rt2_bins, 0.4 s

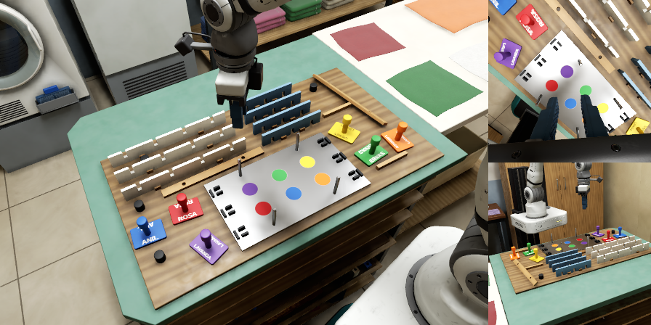R 527 64 248, 0 0 -100, 64 -77 0, 28. Base. Camera 118 373 719, 51 -39 -77, -65 -76 -5

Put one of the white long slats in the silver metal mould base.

0 176 155 83 127 129 186 191 127 128 128
